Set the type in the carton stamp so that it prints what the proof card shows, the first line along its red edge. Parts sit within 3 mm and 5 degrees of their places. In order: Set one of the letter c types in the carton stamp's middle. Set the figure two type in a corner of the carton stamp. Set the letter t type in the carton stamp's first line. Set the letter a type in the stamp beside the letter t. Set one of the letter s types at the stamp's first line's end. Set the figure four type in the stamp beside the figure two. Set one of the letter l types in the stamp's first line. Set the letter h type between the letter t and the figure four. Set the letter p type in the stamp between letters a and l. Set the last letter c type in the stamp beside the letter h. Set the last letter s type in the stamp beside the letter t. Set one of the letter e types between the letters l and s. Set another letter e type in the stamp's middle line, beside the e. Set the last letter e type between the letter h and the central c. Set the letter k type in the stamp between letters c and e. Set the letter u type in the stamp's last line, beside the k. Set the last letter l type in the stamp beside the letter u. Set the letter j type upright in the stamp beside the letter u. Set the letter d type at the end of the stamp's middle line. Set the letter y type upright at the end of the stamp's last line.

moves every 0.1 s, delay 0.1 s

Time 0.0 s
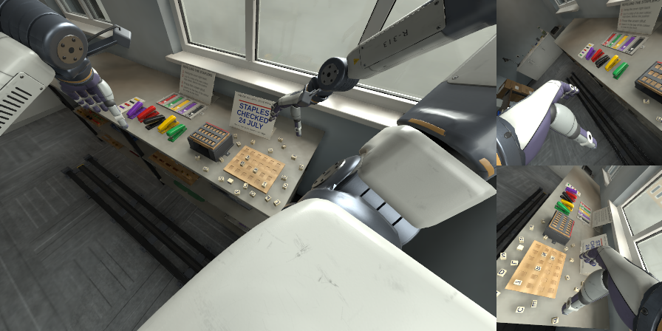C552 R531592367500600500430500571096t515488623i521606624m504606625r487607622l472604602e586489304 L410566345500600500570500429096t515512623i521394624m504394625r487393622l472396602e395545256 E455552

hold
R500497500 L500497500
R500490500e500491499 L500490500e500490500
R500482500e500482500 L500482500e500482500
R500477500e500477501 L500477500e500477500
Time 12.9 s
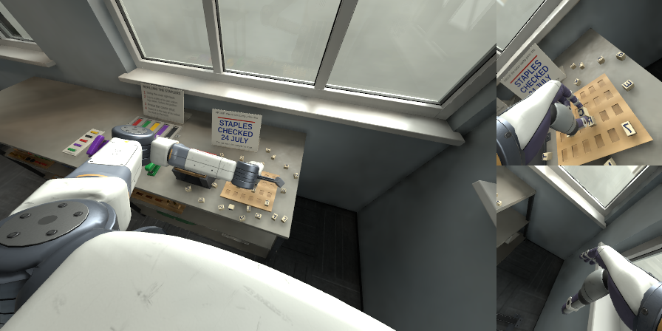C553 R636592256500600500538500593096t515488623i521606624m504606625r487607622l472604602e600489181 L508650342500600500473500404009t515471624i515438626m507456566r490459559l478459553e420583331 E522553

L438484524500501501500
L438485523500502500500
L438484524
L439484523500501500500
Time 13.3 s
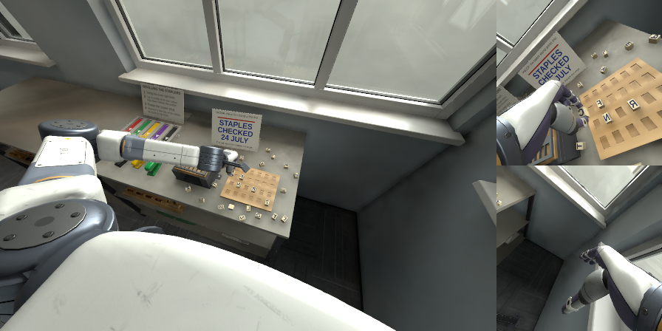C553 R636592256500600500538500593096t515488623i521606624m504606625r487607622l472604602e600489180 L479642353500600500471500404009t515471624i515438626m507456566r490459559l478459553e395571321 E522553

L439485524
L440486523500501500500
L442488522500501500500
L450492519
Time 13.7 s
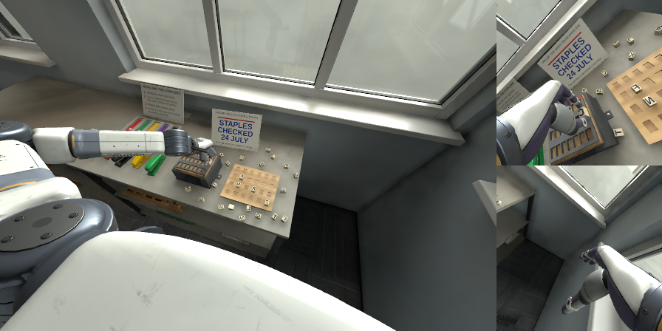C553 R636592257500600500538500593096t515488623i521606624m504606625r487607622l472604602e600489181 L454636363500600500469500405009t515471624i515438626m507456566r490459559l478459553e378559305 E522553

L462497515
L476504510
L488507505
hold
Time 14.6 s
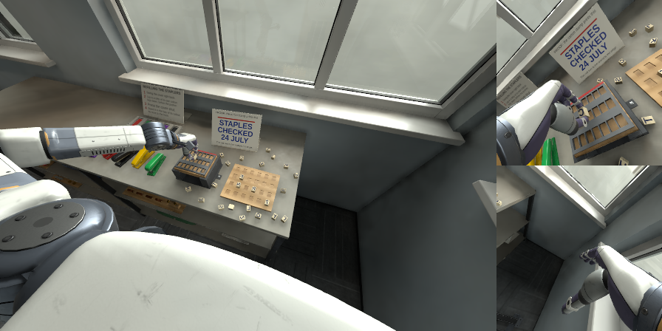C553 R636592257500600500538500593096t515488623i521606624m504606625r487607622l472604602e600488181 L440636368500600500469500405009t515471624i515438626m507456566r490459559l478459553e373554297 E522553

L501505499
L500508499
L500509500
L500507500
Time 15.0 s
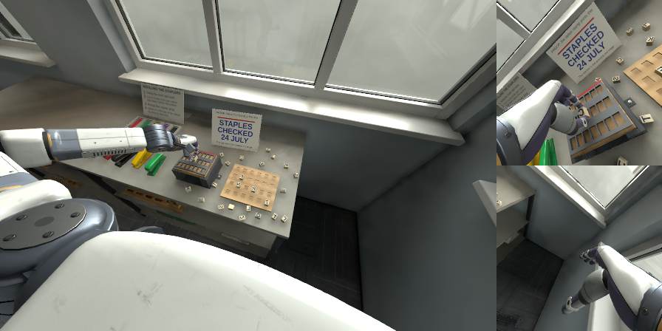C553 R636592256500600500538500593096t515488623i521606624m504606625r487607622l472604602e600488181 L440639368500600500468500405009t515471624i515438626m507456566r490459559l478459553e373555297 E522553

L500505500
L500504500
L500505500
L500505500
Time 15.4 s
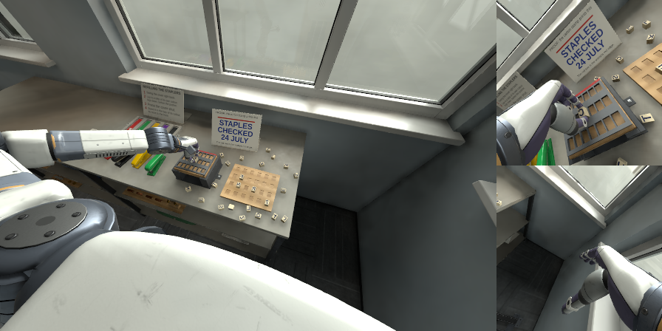C553 R636592256500600500538500593096t515488623i521606624m504606625r487607622l472604602e600488181 L440641368500600500468500405009t515471624i515438626m507456566r490459559l478459553e374555298 E522553

hold
L500501500
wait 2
Lt500497499i500504499
Lt500501500i500501500
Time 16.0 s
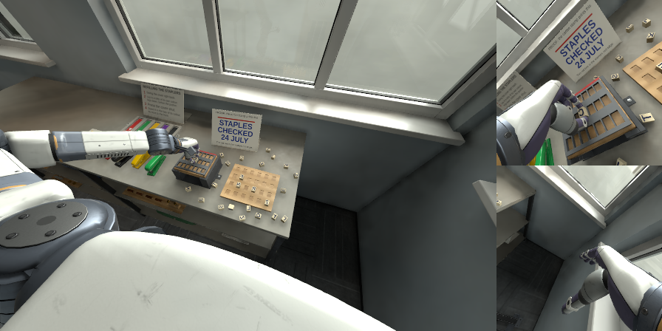C553 R636592257500600500538500593096t515488623i521606624m504606625r487607622l472604602e600488181 L440642368500600500468500405009t515471624i515438626m507456566r490459559l478459553e374556299 E522553

Lt500502500i500498500
Lt500504500i500496500
L500500500t500505500i500492500m500500502r500500502l500500501
Lt500503500l500501504
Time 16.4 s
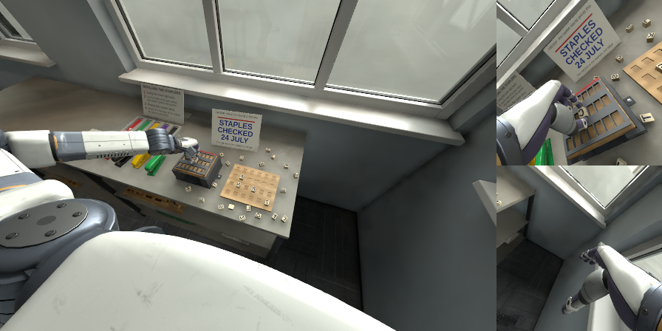C553 R636592256500600500538500593096t515488623i521606624m504606625r487607622l472604602e600488181 L440642368500600500468500405013t515474624i515436626m507456566r490459559l478459553e374556299 E522553

Lt500499500
Lt500499500i500499499m500500502r500500502l501501503
L500499500t500499500i500501499m499500506r500500502l501501503
Li500501500r500500502
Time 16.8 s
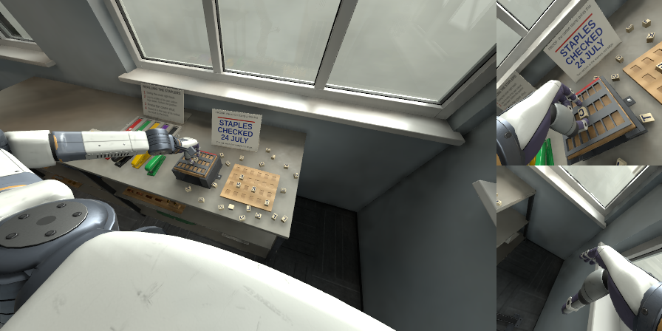C553 R636592256500600500538500593096t515488623i521606624m504606625r487607622l472604602e600488181 L440642368500600500468500405018t515475624i515430626m507456569r490459561l478460557e374556299 E522553

L501494499m500500503r500500502
L502485497500501500500m500500501r500500502
L511483487500505500500
L526492471500511500500r500501501
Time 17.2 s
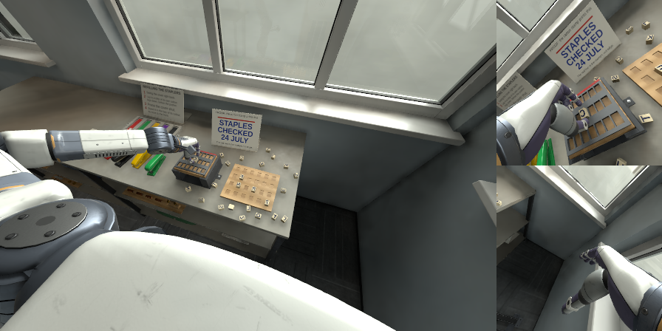C553 R636592256500600500538500593096t515488623i521606624m504606625r487607622l472604602e600488181 L440639367500600500467500406017t515475624i515430626m506456574r490459564l479461559e373555297 E522553

L538502458500518500500r500501501
L544509452500523500500
L545511451499527500500
L545512451499529500500e509508516
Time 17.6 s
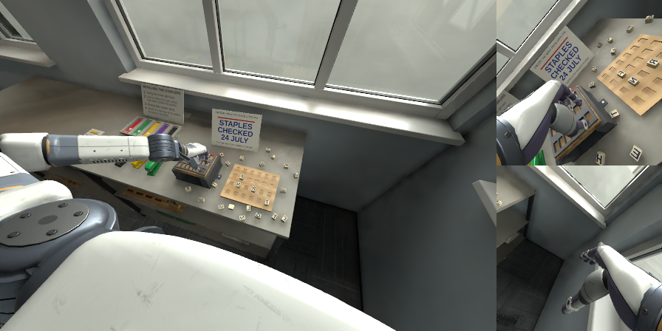C553 R636592257500600500538500593096t515488623i521606624m504606625r487607622l472604602e600488181 L451638355500600501450500413017t515475624i515431626m506457574r490460566l479461560e373555297 E522553

L545513450500530500500
L545513451500529499500
L544515450499528500500
L544514452499527500500
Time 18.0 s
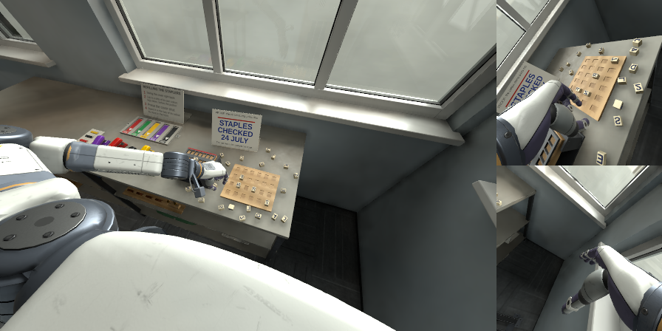C553 R636592256500600500538500593096t515488623i521606624m504606625r487607622l472604602e600488181 L472644332500600501417500444017t515475624i515431626m506457574r490460566l479461560e378560305 E522553

L541514455499523500500
L535514462500518499500e528523524
L525515472500512499500
L514516484500507500500
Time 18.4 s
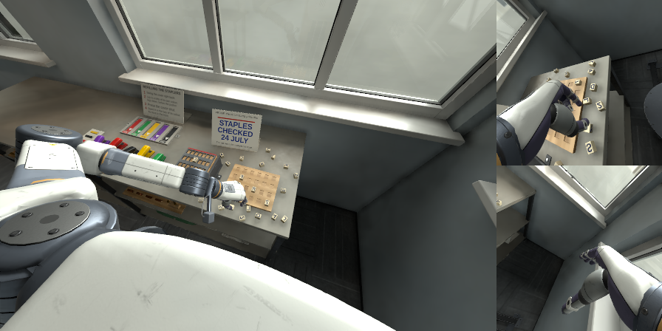C553 R636592256500600500538500593096t515488623i521606624m504606625r487607622l472604602e600488181 L489650313500600500403500475017t515475624i515431626m506457574r490460566l479461560e389570316 E522553

L506513493
L501507498
L500501500
hold
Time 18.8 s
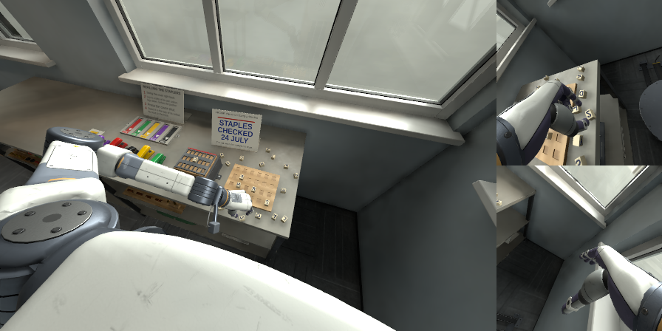C553 R636592256500600500538500593096t515488623i521606624m504606625r487607622l472604602e600488181 L493655309500600500402500481017t515475624i515431626m506457574r490460566l479461560e394575318 E522553

hold
L500510500
L501520499
L501521498
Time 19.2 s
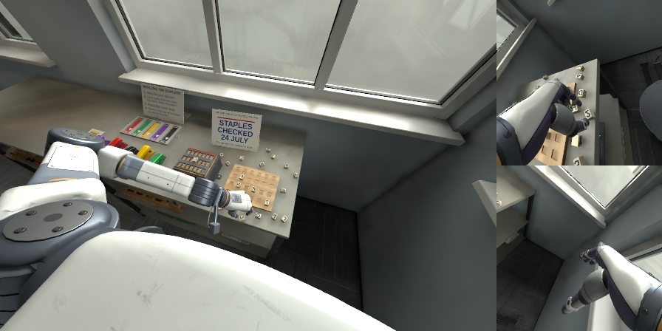C553 R636592257500600500538500593096t515488623i521606624m504606625r487607622l472604602e600488181 L493656309500600500402500481017t515475624i515431626m506457574r490460566l479461560e394575318 E522553

L500515499
L500508500
L500503500
hold
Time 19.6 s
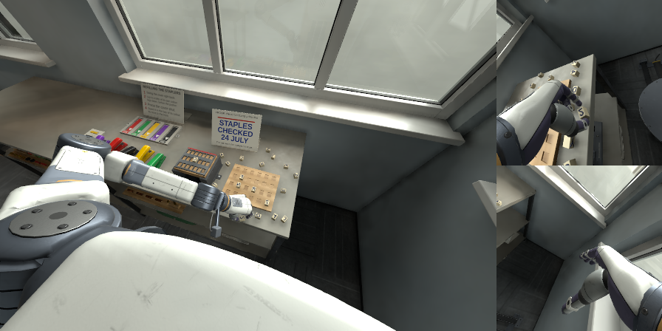C553 R636592257500600500538500593096t515488623i521606624m504606625r487607622l472604602e600488181 L493663308500600500402500481017t515475624i515431626m506457574r490460566l479461560e395579318 E522553

hold
Lt500496500i500506500
hold
Lt500496500i500506500
Lt500496500i500506500
Lt500496500i501506500
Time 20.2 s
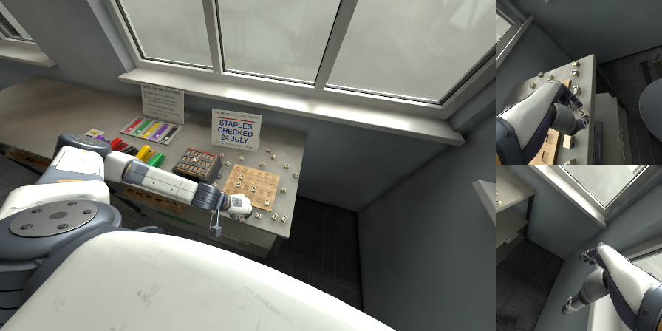C553 R636592256500600500538500593096t515488623i521606624m504606625r487607622l472604602e600488181 L493663309500600500402500481011t515472624i515436626m506457574r490460566l479461560e395579318 E522553

Lt500498499i500504498
Lt500495498i501506497m500500497r500500498l500500498
Lr500500497
L499496501500501500500t501492499i501506499m500500497r500500497l501500497
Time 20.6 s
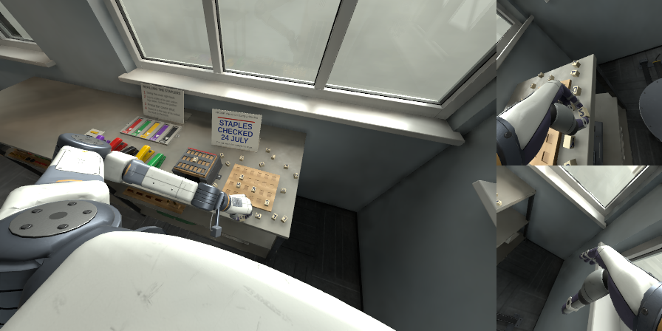C553 R636592256500600500538500593096t515488623i521606624m504606625r487607622l472604602e600488181 L493663309500600500402500481010t515472624i515438625m506456573r490460565l479461559e395579318 E522553

L496488504500504500500m500500497r500500497
L492484508500510500500m500500497r500500497l501500498
L488485513500516500500
L485486516499519500500t500494498i501507498m500500497r500499498l500499498e501457514
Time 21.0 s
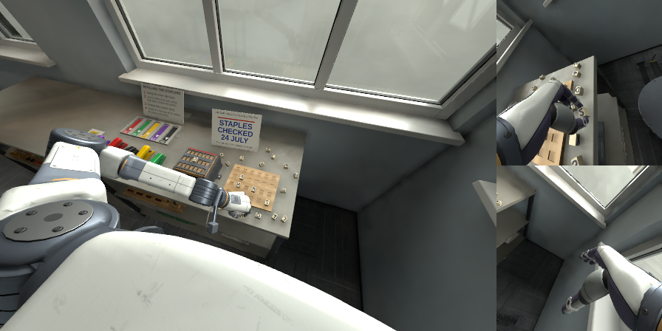C553 R636592257500600500538500593096t515488623i521606624m504606625r487607622l472604602e600488181 L491659310500600500401500487009t515471625i516438626m506456569r490460561l479461556e394574319 E522553

L484487517499520500500
L486489516500518500500
L488492514500516500500e512466513
L489493513500515501500e507481506
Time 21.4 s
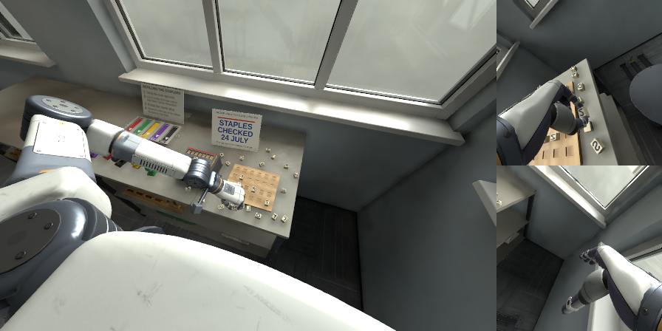C553 R636592256500600500538500593096t515488623i521606624m504606625r487607622l472604602e600488181 L485654316500600500401500514009t515471624i516438626m506456566r491459559l479460554e396557324 E522553

L490493511500515501500e497497497
L490493510500515500500e491506492
L487492513499520500500e488511490
L481489520500531500500e494512494
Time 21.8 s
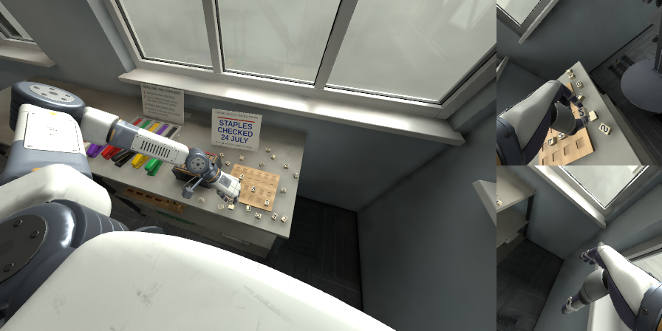C553 R636592257500600500538500593096t515488623i521606624m504606625r487607622l472604602e600488181 L481651321500600501406500535009t515471624i516438626m506456566r491459559l479460554e395553324 E522553

L476485525500539500500e502506501
L475484527500543500500e511500509
L475484527499543500500e517496514
L474485528500543501500e520493516
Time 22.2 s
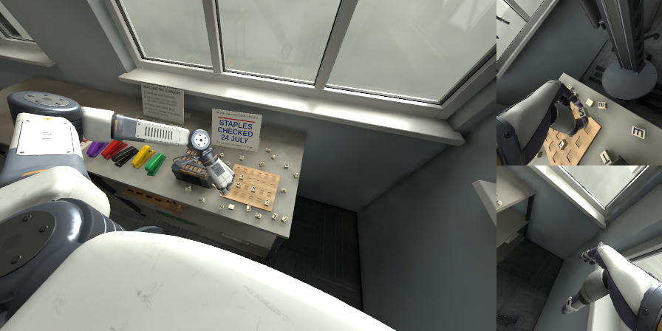C553 R636592257500600500538500593096t515488623i521606624m504606625r487607622l472604602e600488181 L472645331501600501434500575009t515471624i516438626m506456566r491459559l479460554e395556324 E522553

L473485530500543501500e520492515
L471485531500543501500e520493514
L471485531500541501500e518493512
L471487531501536502500e514492509
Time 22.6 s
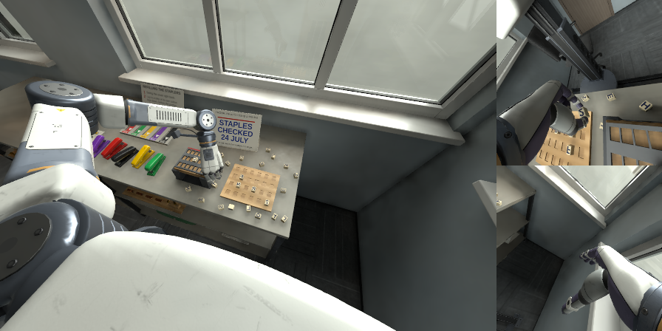C553 R636592257500600500538500593096t515488623i521606624m504606625r487607622l472604602e600488181 L461639342502600499489501599009t515471624i516438626m506456566r491459559l479460554e402553329 E522553

L475492527501528502500e510494506
L483500518501518502500e506498503
L491505510501509501500e505500503
L496505504t502493499r499499499l500499499
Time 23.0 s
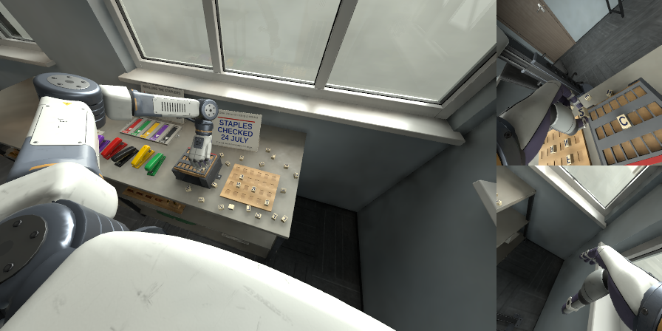C553 R636592256500600500538500593096t515488623i521606624m504606625r487607622l472604602e600488181 L451635353501600499529500596009t515471624i516438626m506456566r491459559l479460554e406551332 E522553

L499502502501501501500
hold
L500500500
L500502499
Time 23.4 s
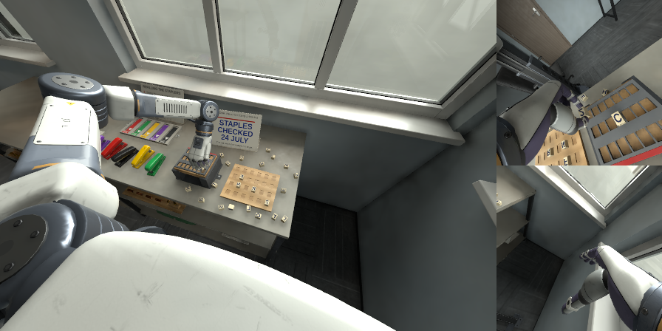C553 R636592256500600500538500593096t515488623i521606624m504606625r487607622l472604602e600488181 L450636354500600500532500595009t516471625i516438626m506456566r490459559l478459553e407551332 E522553

L500507499500501500500
L500510499500502500500
L500509500
L500506500
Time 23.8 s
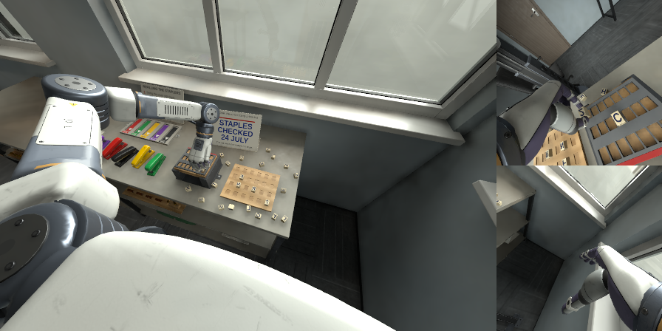C553 R636592256500600500538500593096t515488623i521606624m504606625r487607622l472604602e600488181 L450638353500600500533500594009t516471625i516438626m506456566r490459559l478459553e407552332 E522553

L500505500
L500505500
L500505500
L500505500
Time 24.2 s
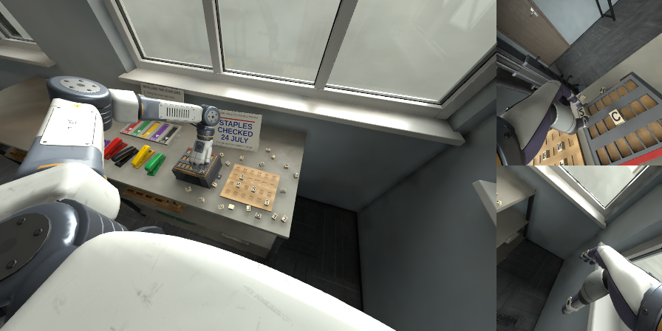C553 R636592257500600500538500593096t515488623i521606624m504606625r487607622l472604602e600488181 L450641353500600500533500594009t516471625i516438626m506456566r490459559l478459553e408553333 E522553

Lt499493498
hold
hold
Lt500496499i500504499
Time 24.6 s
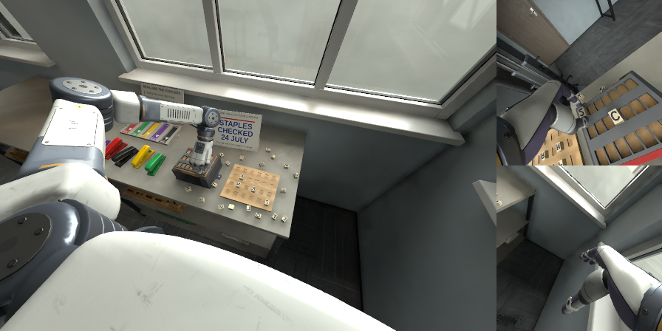C553 R636592257500600500538500593096t515488623i521606624m504606625r487607622l472604602e600488181 L450642353500600500533500594009t516471624i516438626m506456566r490459559l478459553e408554333 E522553

L500500500t501500500i500501500
Lt501502500i500498500
Lt500504500i500496500
Lt500505500i500493500m500500502r500500502l500501501
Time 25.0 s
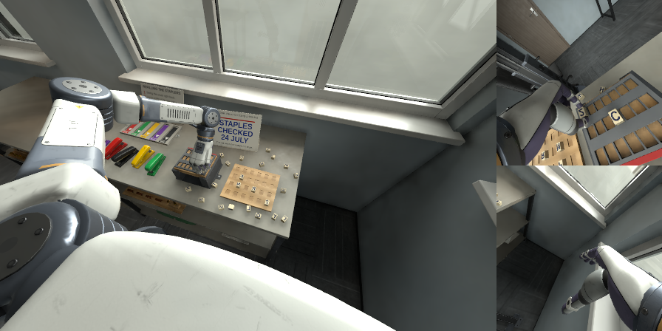C553 R636592256500600500538500593096t515488623i521606624m504606625r487607622l472604602e600488181 L450642353500600500533500594011t516472625i516437626m506456566r490459559l478459553e408554333 E522553

Lt499503500m500500505r500502503
Lt499500500i499497500m500500505r500502503l500500502
Lm500500505r500502503l500500502
L500499500m500500502r500500502
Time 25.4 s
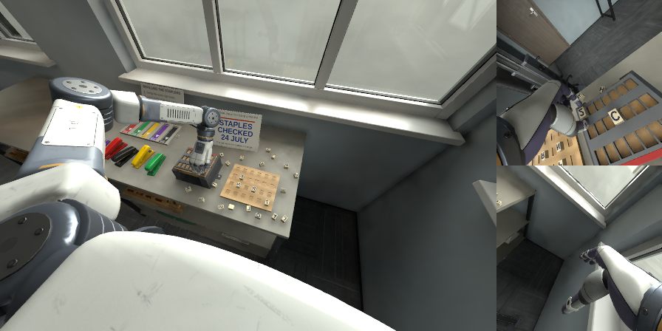C553 R636592256500600500538500593096t515488623i521606624m504606625r487607622l472604602e600488181 L450642353500600500533500594018t515476624i515430626m506456570r490460561l478460555e408554333 E522553

L500499501m500500502r500500502l500500502
L501495501m500500502r500500502
L501488501r500500502l500500502
L505482497501502503500
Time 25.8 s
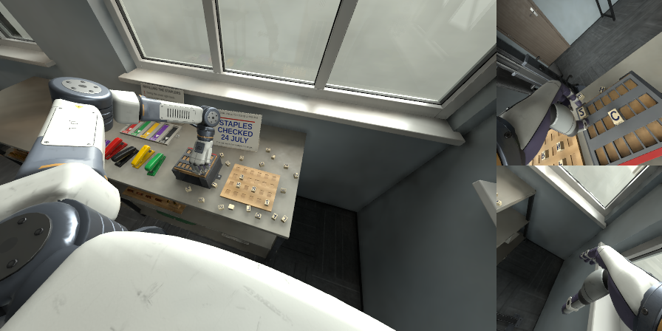C553 R636592256500600500538500593096t515488623i521606624m504606625r487607622l472604602e600488181 L450641354500600500533500594017t515475624i515430626m507457573r490461564l478460557e408554333 E522553

L516483490504506510500r500499501l501500501
L525498485507510516500r500499501l501501502e533493517
L527521484509513521500l501501501
L522538486510512521500
